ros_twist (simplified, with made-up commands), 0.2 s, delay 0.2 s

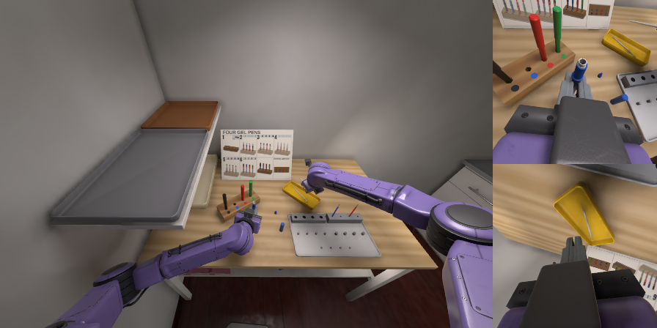R 678 -267 888, 46 -18 -87, -32 88 -34, 2. L 545 2 872, 84 -21 -50, -24 -97 0, 11. Base. Camera 135 6 1491, 76 5 -65, 7 -100 0

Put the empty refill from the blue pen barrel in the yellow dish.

right_twist: {linear: {x: 0.008, y: -0.002, z: -0.024}, angular: {x: 0.01, y: -0.07, z: 0.15}}
right_gripper: {position: 0.000}
left_twist: {linear: {x: 0.000, y: 0.000, z: 0.000}, angular: {x: 0.00, y: 0.00, z: 0.00}}
left_gripper: {position: 0.000}
cmd_vel: {linear: {x: 0.000, y: 0.000}, angular: {z: 0.00}}
